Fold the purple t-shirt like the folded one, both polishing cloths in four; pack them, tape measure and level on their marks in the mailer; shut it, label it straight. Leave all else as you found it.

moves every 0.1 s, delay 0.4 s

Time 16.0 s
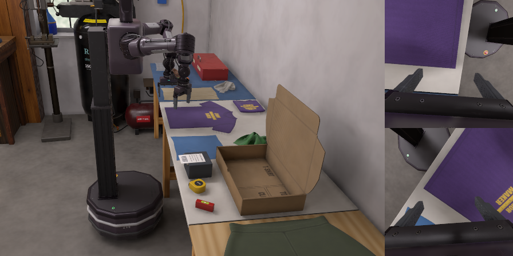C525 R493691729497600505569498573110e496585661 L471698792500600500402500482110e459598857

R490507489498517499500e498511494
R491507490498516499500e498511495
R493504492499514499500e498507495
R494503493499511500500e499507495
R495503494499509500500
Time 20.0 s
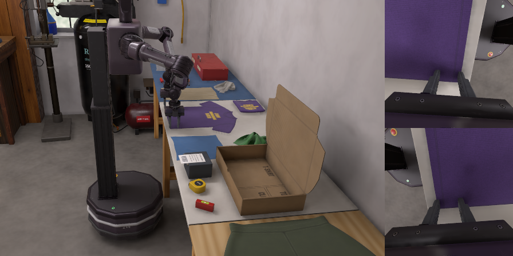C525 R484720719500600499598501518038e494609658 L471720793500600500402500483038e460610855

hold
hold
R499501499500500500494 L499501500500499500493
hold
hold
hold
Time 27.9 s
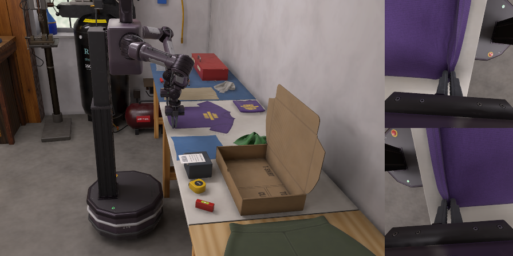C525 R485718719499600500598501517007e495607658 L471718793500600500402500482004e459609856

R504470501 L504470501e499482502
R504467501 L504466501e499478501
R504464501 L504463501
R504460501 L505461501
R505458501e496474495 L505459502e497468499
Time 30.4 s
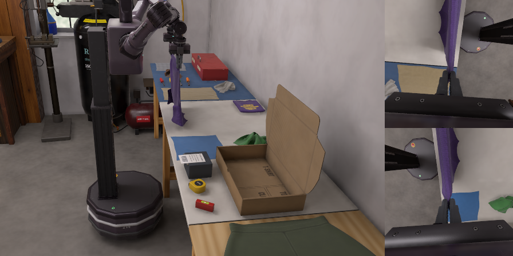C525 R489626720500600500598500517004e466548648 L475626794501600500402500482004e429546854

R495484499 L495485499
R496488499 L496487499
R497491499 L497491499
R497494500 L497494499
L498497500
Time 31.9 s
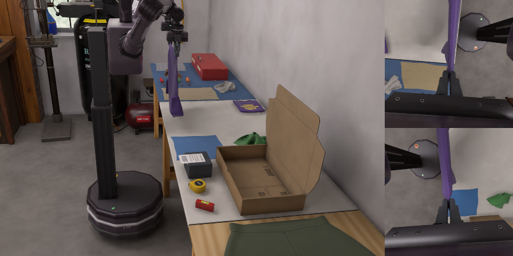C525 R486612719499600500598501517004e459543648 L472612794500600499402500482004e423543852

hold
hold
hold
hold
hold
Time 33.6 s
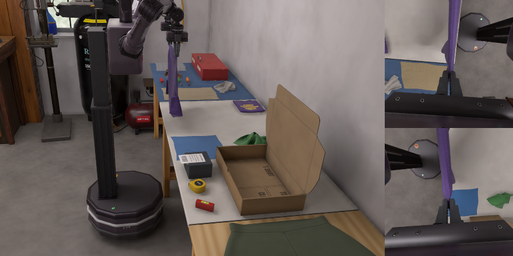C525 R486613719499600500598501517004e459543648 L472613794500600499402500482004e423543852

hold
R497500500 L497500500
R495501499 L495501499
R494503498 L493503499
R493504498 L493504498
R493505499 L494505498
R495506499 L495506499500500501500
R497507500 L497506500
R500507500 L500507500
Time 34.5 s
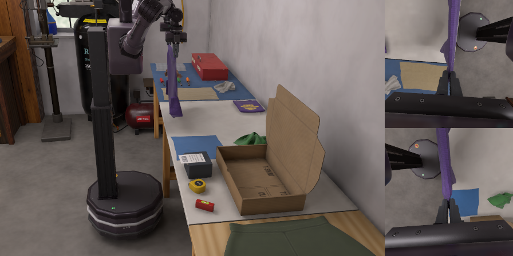C525 R484614719500600500598500517004e459544647 L470614793501600499402500482004e423544853

R503507500 L502508501
R504508501 L503509501
R504510501 L505510501
R505511501 L506510501
R508512502e505500505 L508511502
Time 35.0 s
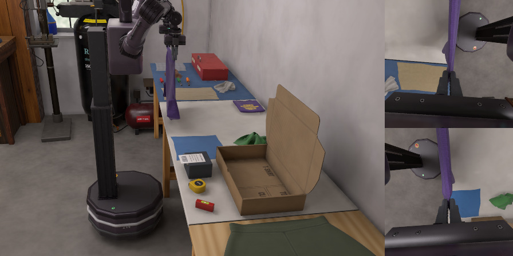C525 R483618719499600500598501517004e460545647 L470618793500600500402499482004e424545854

R510513502 L510513503
R513514503 L513515503e511501497
R516515504 L516516504
R518517504 L518517504
R520518504 L519517504
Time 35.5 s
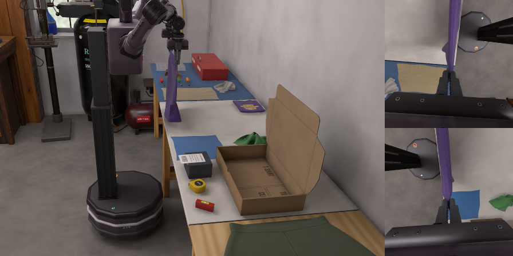C525 R488625719499600500598501517004e464546648 L474625794499600500402499482004e429547854

R520517504 L519517505
R518517504 L519517505
R518518504 L519518504
R519519504e513503514 L519518504e517504493
R521520505 L520520505e517504493
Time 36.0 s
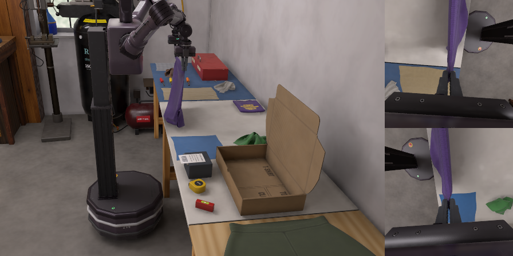C525 R499634721499600500598501517004e471548653 L485634796499600499402499482004e437549852

R522521505 L522521506
R523522505 L523523505
R524523506e521519513 L524523505
R524523505e521521513 L524523506
R523523505e517517515 L524522505e522520496
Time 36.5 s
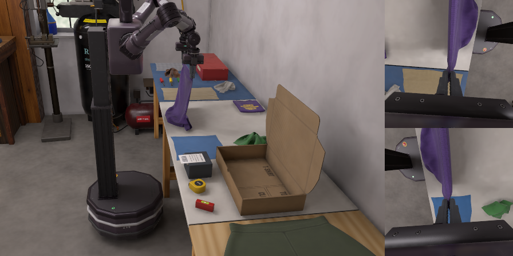C525 R511646723499600500598501517004e479551660 L497646798499600500402499482004e447552849

R522522505e517519513 L522521505e521521497
R520521505e516521512 L520521505500500499500
R519519504 L519519504
R517516504 L517517504e516516493
R515513503 L514514503e514518496
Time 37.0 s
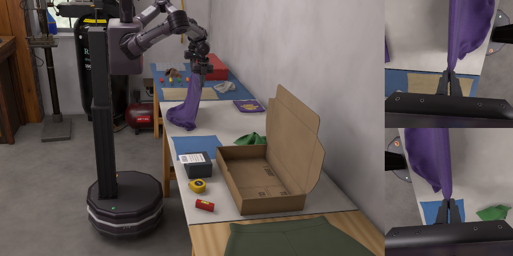C525 R525659726499600500598501517004e490561666 L511659801499600499402499482004e458560845

R512511503e508513510 L511511503e512515496
R507508502e507513506 L508507503
R504504501e505510504 L504504501
R501501500e503506503 L501501500
R499500499 L499500500
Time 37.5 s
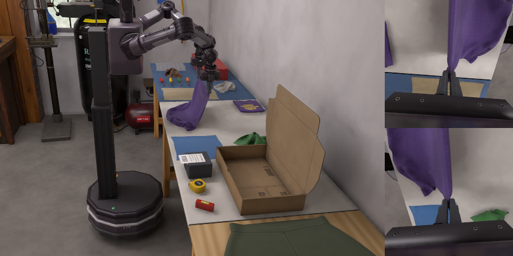C525 R535668728499600500598501517004e495568671 L521668802500600499402500482004e465568842

hold
hold
hold
hold
hold
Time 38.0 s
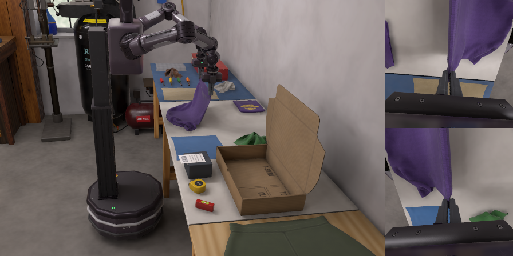C525 R536670728500600500598500517004e496571672 L523669803500600500402500482004e465569842

hold
R498499500 L498499499
R497499500 L496499499 B502500500
R494499499 L494499499 B504500500
R493499499 L492499500 B507500499
R491500499 L490500499 B509500499
R489500498 L489500499 B511499499
R487500498 L487500499 B513499499
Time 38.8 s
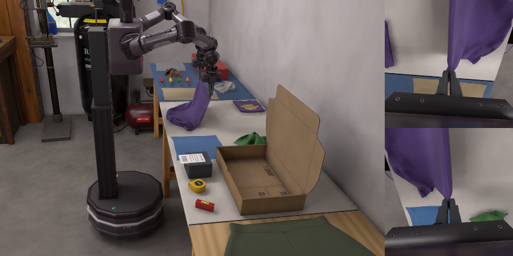C525 R535669728500600500598500517004e497570671 L522669802500600499402500482004e466569842

R485499497500499500500 L485499498 B514500499
R485499497 L484499498 B515500499
R484499499 L483499498500499500500 B515499498
R485499499 L484499498 B514499498
R486499498 L485499497 B513500499
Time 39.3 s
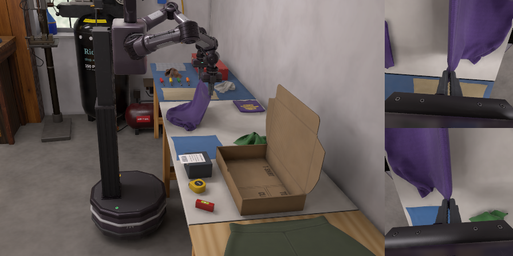C525 R536670728500600500598500517004e501570669 L523669803500600500402500483004e470569847

R487499498 L486499498 B513500499
R488499498 L487499499 B512500499
R490499498 L490500499 B509500499
R492500499 L493500499 B506500500
R494499499 L494499499 B504499500
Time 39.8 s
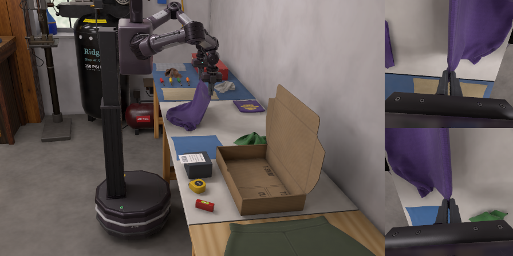C525 R536669728500600500599500517004e507570666 L523669802500600500402500482004e475569851

hold
hold
hold
hold
hold
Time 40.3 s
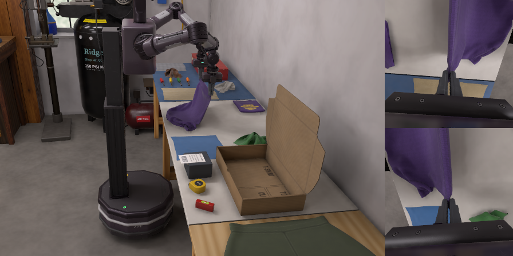C525 R536669728500600500599501517004e510570665 L523669802500600499402500483004e477569853

hold
hold
hold
hold
hold
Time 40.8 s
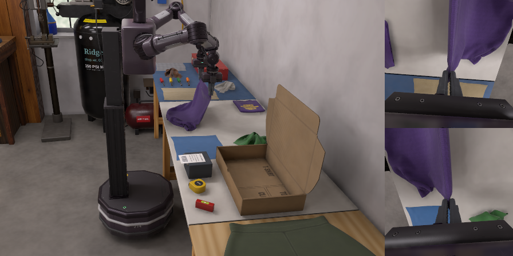C525 R536669728499600500599501517004e510570665 L523669802500600500402500483004e477569853

R504501501 L504501501
R510505502 L510505503
R518509504 L518510504
R524513507 L524513506
R528516508 L528515507
R530517507 L530516507
R528516507 L528517507
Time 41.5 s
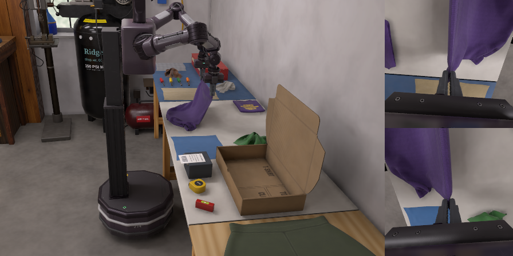C525 R541672729499600500599501517004e512572667 L528672803500600500402500482004e480570851

R525516506 L525517506e516519487
R522516505 L522516505e515519487
R519516505 L519516504e514517486
R517517504 L517517504
R517518503e505521517 L516518504
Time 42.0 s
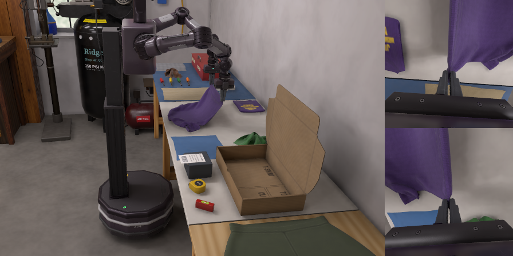C525 R557681732499600500599501517004e517579678 L544681806499600499402499482004e488578844

R517519503 L517518503e512522485
R515520503 L516519503e511525486
R514519504 L514520504
R514518504e501523522 L514519503
R513517503e500526521 L513517502
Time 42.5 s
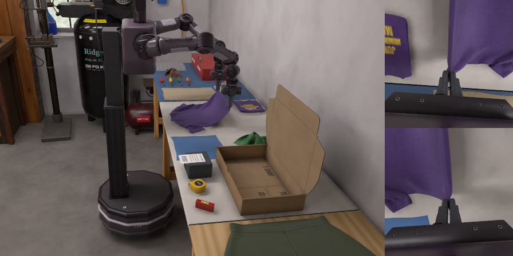C525 R568692734499600500599501517004e520587687 L555692808500600499402500483004e494587837

R511517502e498525521 L511516502
R510518501e497523524 L511517503e507526478
R510519502e495522528 L510518503
R510519502e492526530 L509520503
R510518502e489529533 L509519503
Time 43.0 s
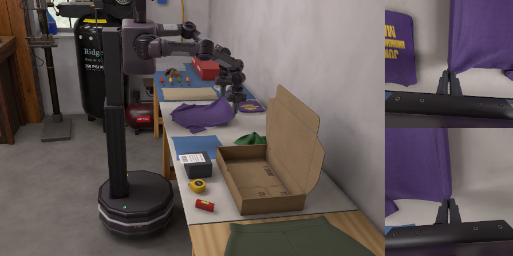C525 R576702735499600500599501517004e521599697 L563702810500600499402499482004e498598828

R508517501e485532534 L508517502
R506514501e483534531 L506514501
R503509501e485528522 L504509501
R500504500e489519512 L501504500
Re494510505 L498500500
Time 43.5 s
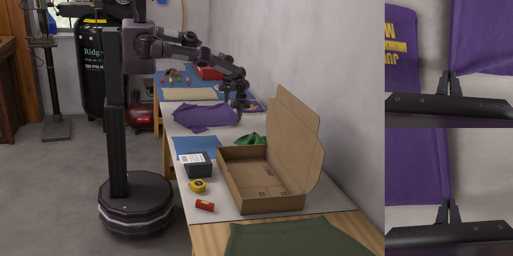C525 R583713736499600500599501517004e517612711 L570714811499600499402499482004e499612813

R496499498
R496498498500500499500
hold
hold
R496498498
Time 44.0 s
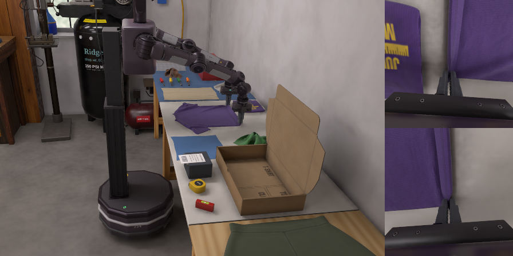C525 R585717737499600500599501517004e513620718 L572717811500600500402500482004e498619805

hold
R495498498500500500540 L495498500500500500540
R495498499500500500540 L494497499500500500540
R495498499500500500540 L494497499500500499540
R495498499501500500540 L495497500500500499540
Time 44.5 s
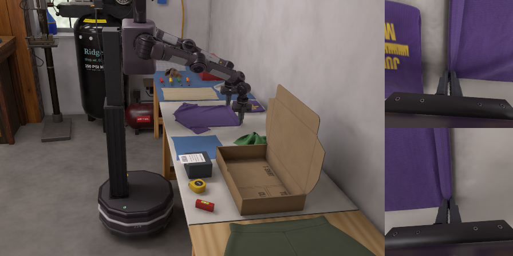C525 R585717737500600500599500517004e513619718 L572717811500600500402500482004e498619805

R496498498501500500532 L495498500500500500540
R496497498 L495498499500500500532
hold
L495498500500500500500
R496498498 L495498500
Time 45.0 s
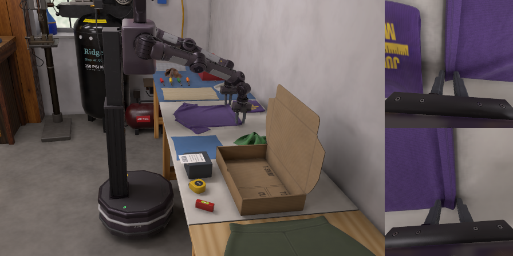C525 R585717737499600500599500517044e513619718 L572717811500600500402500482033e498618806

hold
hold
hold
hold
hold
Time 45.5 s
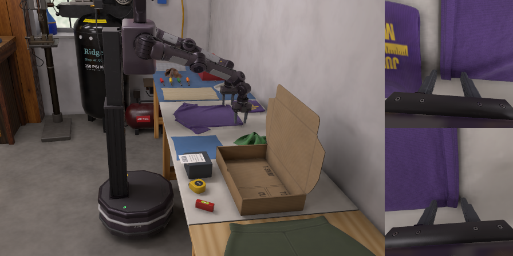C525 R585717737499600500598501517050e513619717 L572717811500600499402500483050e498618806

R495497498
R494497497
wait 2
R495497498499500500500
hold
R495498499500500500488 L495498500500500500488
R494498498 L494498499
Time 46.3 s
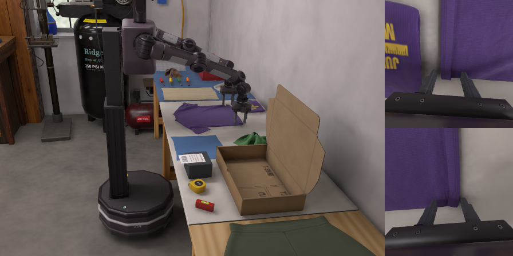C525 R584717737499600500598501517050e514619717 L572717811500600500402500483050e498618806

R492498497500501500477 L492498499500500499477
R490497497 L489498499
R488497498500500499467 L487496498500500500467
R487496498 L487496497
R488496498500500500488 L488496497500500500488
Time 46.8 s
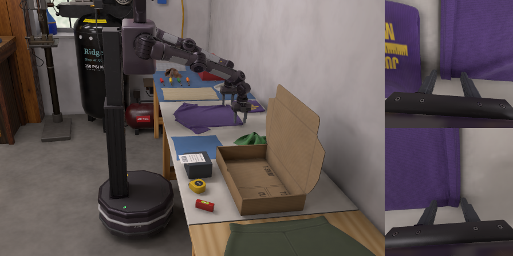C525 R584716737499600500599501517050e514618716 L571717811500600500402500483050e499617808

R490497498 L491496497
R492497499 L493498498
hold
hold
hold
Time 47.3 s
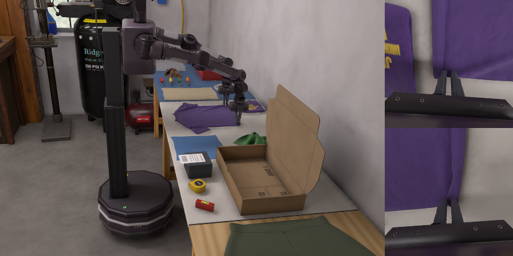C525 R580716737500600500599500517004e518613707 L567716810501600500402500483005e499612818

hold
L496498500
L495498500
hold
R497499499 L496498500
hold
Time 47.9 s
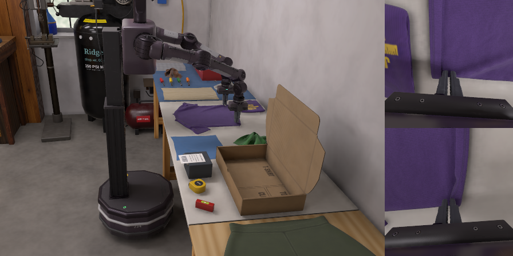C525 R579715737500600499599500517004e518613706 L566716810500600500402500483005e499612819

hold
hold
hold
Re500504501 L497498500e501508495
Re501504499 Le501509498
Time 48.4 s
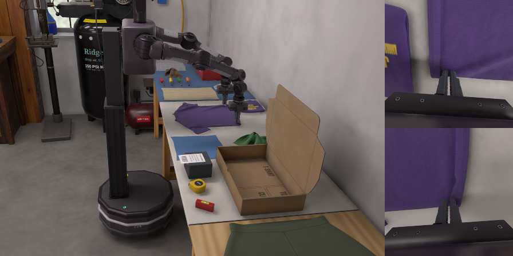C525 R579715737500600500599501517004e518613706 L566715810500600500402500483005e499611820

Re502505499 Le501507500
R497497499e502506498 Le501506501
Re502508497 Le501508501
Re502508498 Le501508501
Re502509499 Le501509501
R498498499e501509499 Le501509501
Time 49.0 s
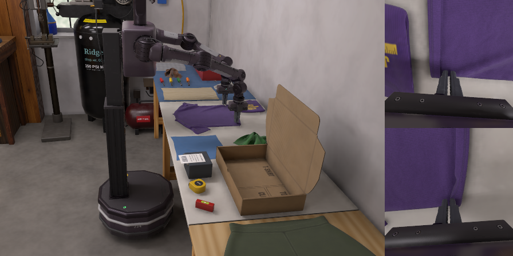C525 R579715737500600500599500517004e519614703 L566715810500600500402500483005e498613823

Re501510499 Le501510500
Re501510500 Le501510500
Re501511500 Le501511499
Re500511501 Le501511499
R498499499e500510502 L498499500e501510498
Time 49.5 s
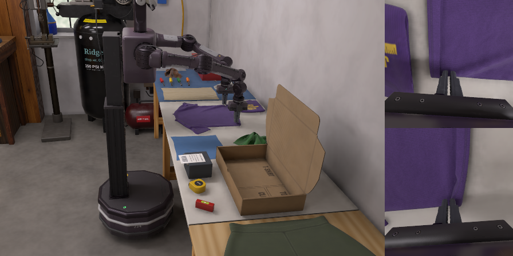C525 R579715737500600500599500517004e521617699 L566715810500600500402500483005e498616827

Re499509502 Le501509497
R498500499e500510502 Le501510497
Re500512502 Le501512498
Re500510503 L498499500e501511497
Re500507505 L498500500e501508496
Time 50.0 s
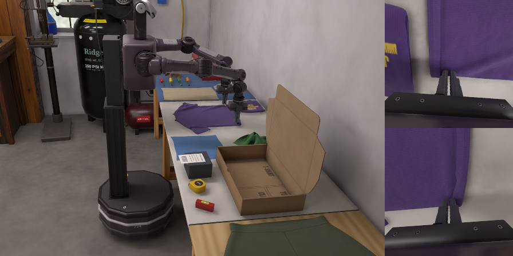C525 R579715737500600500599500517004e521621696 L566715810500600499402500483005e497621830

R498500500
hold
hold
hold
hold
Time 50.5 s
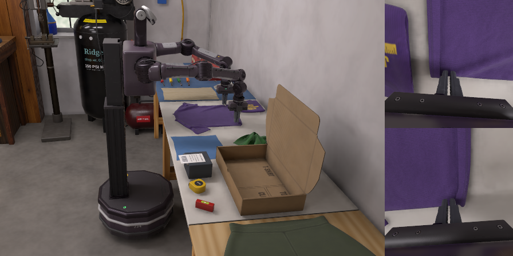C525 R579715737500600500599501517004e521624695 L566715810500600499401500483005e497624831

L498500500
R498501499 L498502500
R498504499501499500500 L498504500
R498506499 L498506500
R499507499 L498507500
R499507499 L498506500501499500500
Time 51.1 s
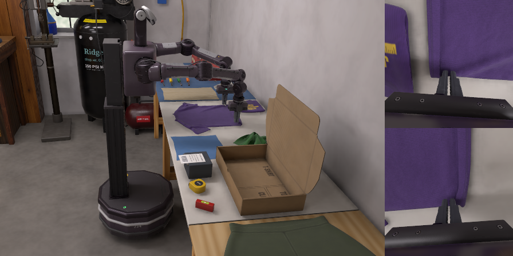C525 R579716737500600500599501517004e521624695 L566716810500600499402500483005e497624831

R498505499 L499505501
R500502499500499499500 L500502501500500500497
R502500500 L502500500
R505499501500500499500 L505499501500500499500
R508499502 L508499501501500499509
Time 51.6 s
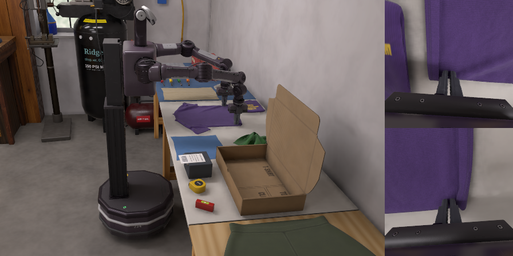C525 R579719737499600500598501517004e521627695 L566719810500600500402500482005e497626830

R510500502500500499500 L510499503501500499500
R510500502 L510500503
R510500502500500499500 L510500503500500499500
R510500502501500498500 L510499502
R509500501 L509499503500500499500
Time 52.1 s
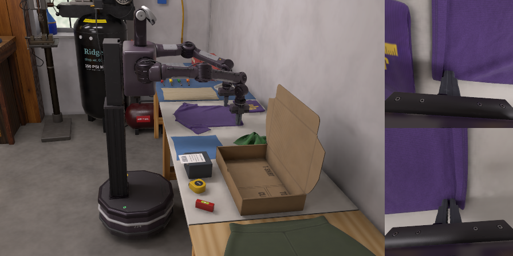C525 R583719737501600500598499518004e521628700 L570719811501600501402501482000e499628824

R508499501 L508499501500500498500
R506499502500500498500 L506499501501500497500
R505499503500500497500 L505499503
R504499500500501497500 L504499502501500498500
R504498500501500497500 L504498499501500497500
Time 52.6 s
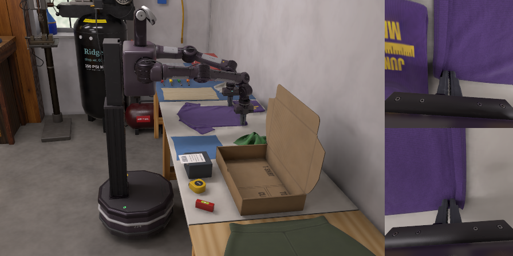C525 R590720738502600501598497518004e518633713 L577720812503600500402503482004e501632812

R502499499 L502498501501500497500
R500498499500500498500e501499497 L500498501
R498494499500500498500e505491490 L497494501500500498500
R496489498e505488489 L495489500
R495484498501500499500e505489491 L494483500
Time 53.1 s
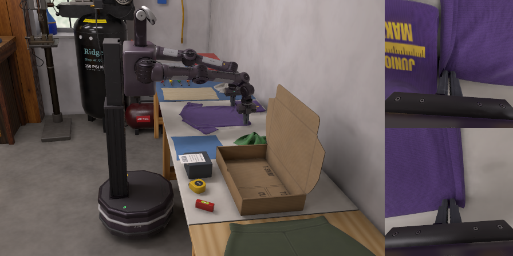C525 R595719739507600502598493518004e517636717 L582719813507600502402507482004e501635807

R494481498 L493482499500500499500
R495483498500500499500 L494483499
R495488499500500499500 L494488500
R496494499 L495493500
R497498498
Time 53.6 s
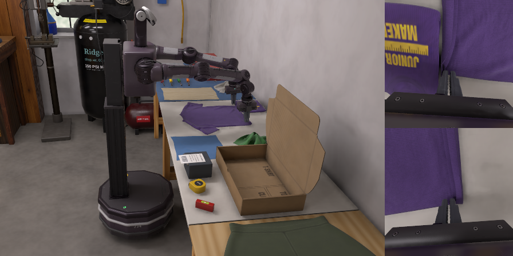C525 R595713739509600502598490518004e519628710 L582713813510600502402510482004e501630813

hold
hold
hold
hold
L494500499
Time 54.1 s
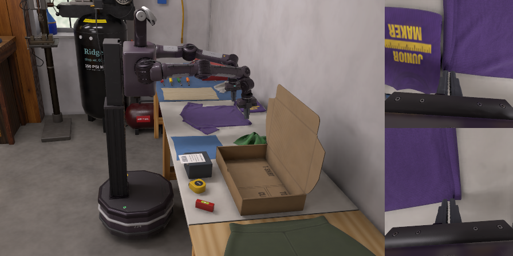C525 R595710740510599502598490518004e519625708 L582710813510600502402510482004e501628814

R496500498 L494500499501500499500
hold
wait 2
R496506498500500501500 L494505498499500501500
R496512499499500502500 L491511497499500503500
R496515500499500503500 L490515497499500503500
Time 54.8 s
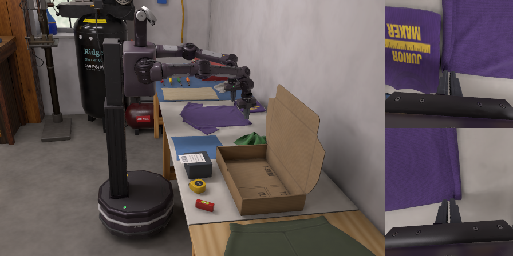C525 R595710739510599502598490518004e520625707 L581710813510599503402511482004e500627817

R495514500 L491515497499500502500
R495511500500500501500 L492512499
R495508498 L494508499
R496505499 L495506499
R496505498 L495505499
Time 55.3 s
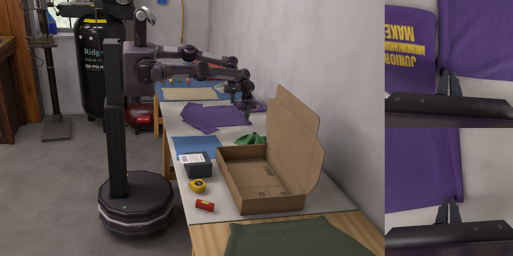C525 R595716740506600501598493518004e517633716 L580715812507600501402507482004e501632813

R496504498 L495503500
L495502500
hold
R496503498
hold
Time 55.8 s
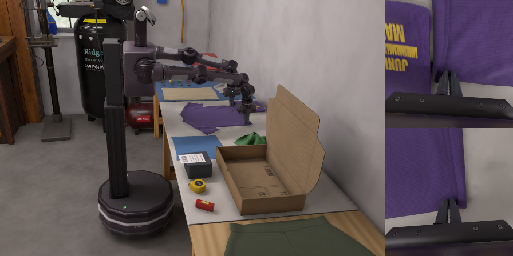C525 R594720740506600502598494518004e517636718 L579720812506600501402506482004e501634812

hold
R495503498500500500507 L495502500501500501507
R495502498500500500513 L495501499501500501514e500500497
L494501499500500500500e499499506
R495502498500500500520 L494502500500500500514e499500504
L494502500500500500500e500502501
